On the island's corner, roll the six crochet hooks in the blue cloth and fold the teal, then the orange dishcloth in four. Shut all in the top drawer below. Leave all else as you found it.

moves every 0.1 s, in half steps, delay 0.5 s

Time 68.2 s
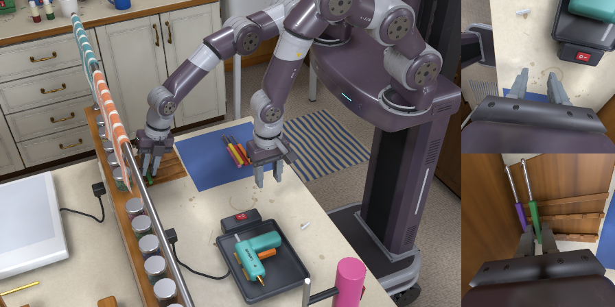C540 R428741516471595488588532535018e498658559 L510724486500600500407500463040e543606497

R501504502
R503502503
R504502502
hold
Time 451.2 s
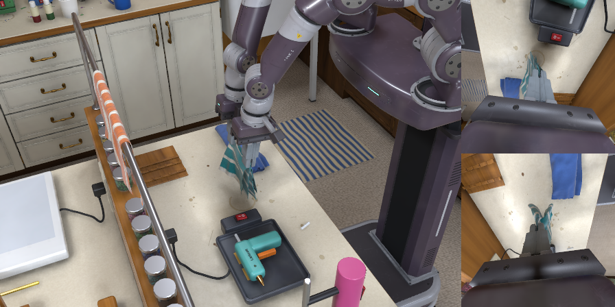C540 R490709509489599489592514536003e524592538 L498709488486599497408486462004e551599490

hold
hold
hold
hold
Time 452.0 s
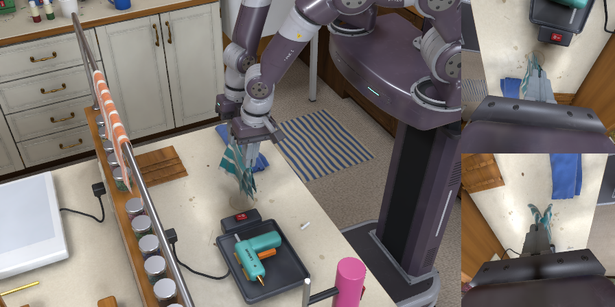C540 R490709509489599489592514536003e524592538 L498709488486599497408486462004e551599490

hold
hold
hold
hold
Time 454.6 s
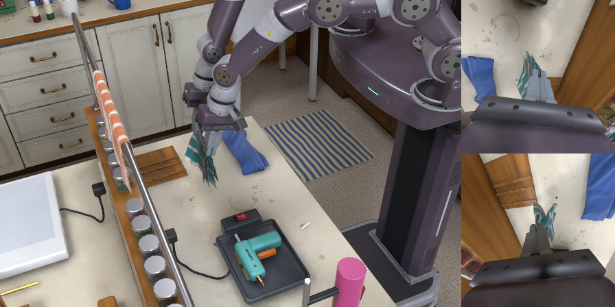C540 R464708523476596483590529534003e513596550 L471709502472596491412471463004e542611499

R498512517500500503500 L498510514
R508516514502500499500 L510516512502500499500
R518522513502500496500 L518522513502502496500
R525528516502500496500 L524528514502502496500
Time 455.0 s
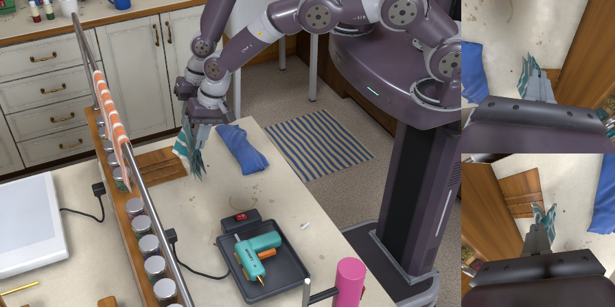C540 R457710531472594481588533533003e510598555 L464710511469594490413467464004e539617504

R527530514502500496500 L527532514502500496500
R530530512502500496500 L527530512
R529532510502500496500 L527530509502500496500
R525530508 L525530508
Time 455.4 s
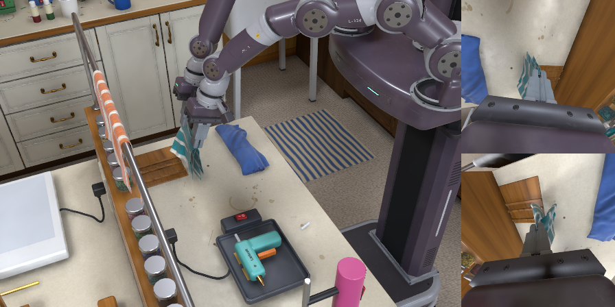C540 R458714535473594482589532534003e509601557 L465714514469595490412468464004e539620506

R523530507500500497500 L523532507503500497500
R525532508502500496500 L523532507503500497500
R525532508 L523530507500500497500
R523530507502498499500 L523530507500500497500
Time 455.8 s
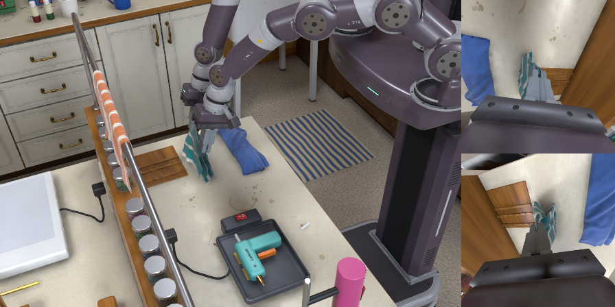C540 R463721538476596483590529534003e509605558 L470721517472596491411471464004e539623508

R523528507500500497500 L522528505502500496500
R521526507502500496500 L521526507
R518522506 L518522506502500499500
R519522505502500496500 L517522505502500499500
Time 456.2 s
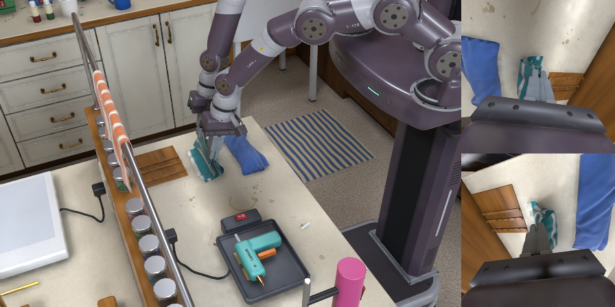C540 R467728539478596484590526534003e510611558 L475728519474596492411473464004e539626509

R519518505 L517520505502500496500
R519518505500500497500 L517518505502500496500
R514516504502500499500 L517514505
R515516506503500497500 L517516505500500497500
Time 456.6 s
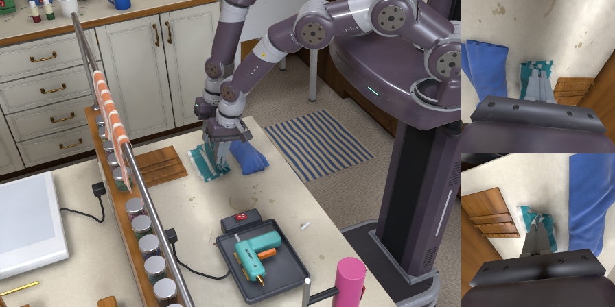C540 R471734541480597485591524535003e510615559 L479734520477597493410476463004e539629510

R517514505502500496500 L514514504502500496500
R512512503 L512512503
R508506501 L510506500502500499500
hold
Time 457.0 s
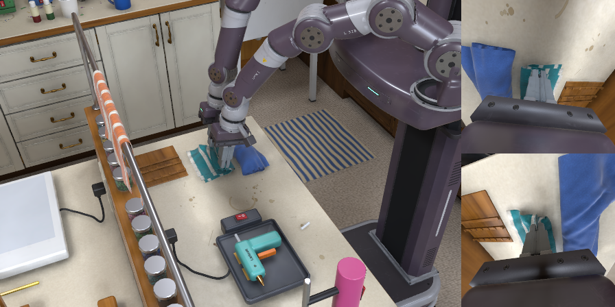C540 R474739542483597485591522535003e511619559 L482739522479598494410478463004e539632511

hold
hold
R503500500502498499500
hold
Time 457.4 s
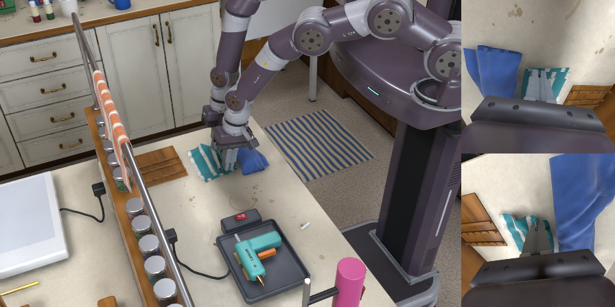C540 R476741543485598486592519535004e511621559 L484742522481598495409481463004e539633511

R503498500500500500500
hold
hold
hold
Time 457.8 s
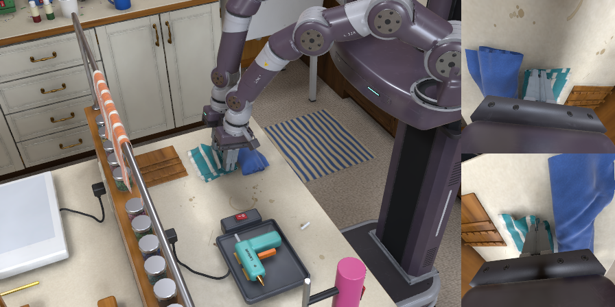C540 R476741543485598486591519536004e510621559 L484741522481598495409481463004e539633511

R496484495 L495484494
R488468492500500503500 L488468492498500501500
R484462490 L482460491498500504500
R482460491500502503500 L481458489
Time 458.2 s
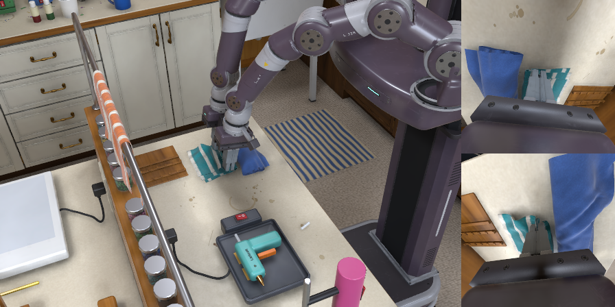C540 R476741543485598486591519536004e510621559 L484741522481598495409481463004e539633511

R481460489500502503500 L480460488498500501500
R477458488498500504500 L477458488497500503500
R474456487498500504500 L472454487497500505500
R469450487498500504500 L469450487498500507500
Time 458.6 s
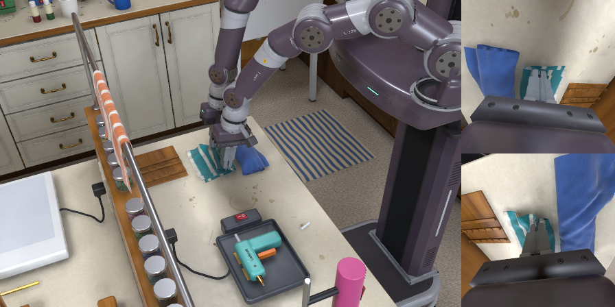C540 R474736542484598486591520536003e509616558 L481736521480598495409479463004e539630510

R467448485498500507500 L469448484498500507500
R465448485498500507500 L465448482498500507500
R466456483498500507500 L465456482497498505500
R467466485498500504500 L468466482497498505500
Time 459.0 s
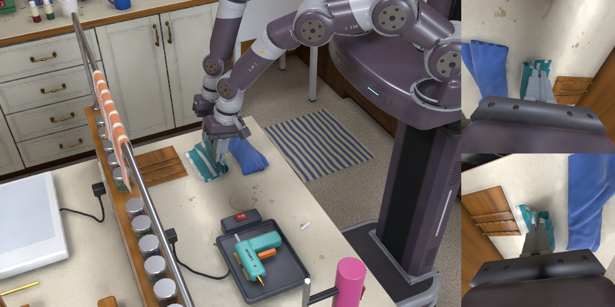C540 R469727540481597485591523535003e508609558 L476727519478597493410477463004e539625509

R467476485498500507500 L467476485498500507500
R470484485498502507500 L470484485498500507500
R477490488498502507500 L477490488498500507500
R482492491498500507500 L482492491498500507500
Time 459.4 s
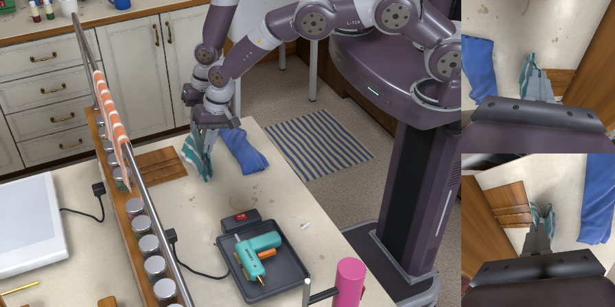C540 R461717536477596484590528534003e508602557 L468717515474596492411473463004e538621507

R493498495 L493498495
R503508500 L503508497498500504500
R507516502 L508516501
R510520502 L511520504
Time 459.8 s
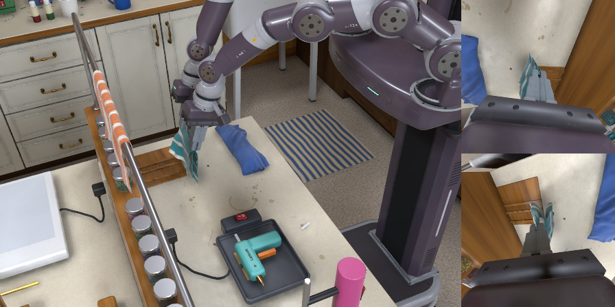C540 R454714533473595482589532533003e508602556 L462714513470595490412468464004e537622505

R515522503 L515522503502500499500
R519522505500500497500 L519524505502500496500
R523524507502500496500 L523524507502500496500
R526526510502500496500 L525526508502500496500
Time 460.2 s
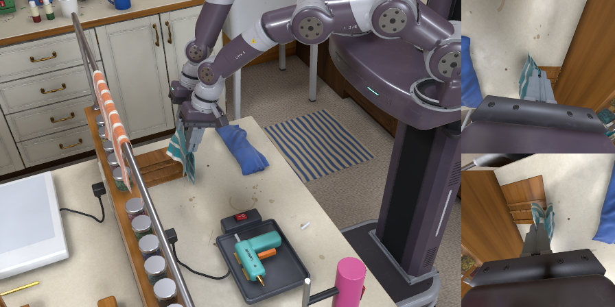C540 R453715533471594482588533533003e508604556 L461715512467594489413466464004e537623505

R529528510502500496500 L527526509502500496500
R530528512502500496500e496516501 L529526510502500496500
R529526510502500496500e494514499 L529526510502500496500e505514503
R529524510502500496500e496512498 L529526507502500496500e507516502
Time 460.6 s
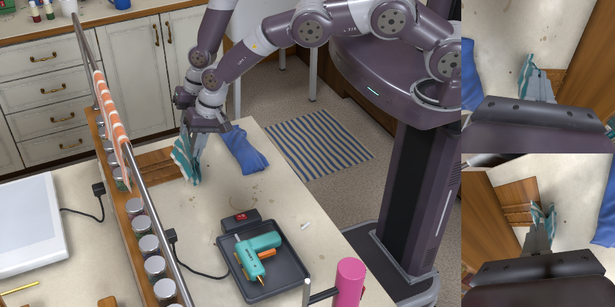C540 R457721534473595482589532533003e507607556 L464721513470595490412468464004e537626506

R530526509502500496500 L529526507502500496500
R527522509502500496500 L527520509502500496500
R529522510502500496500 L529522510502500496500
R529522510502500496500 L529522510502500496500
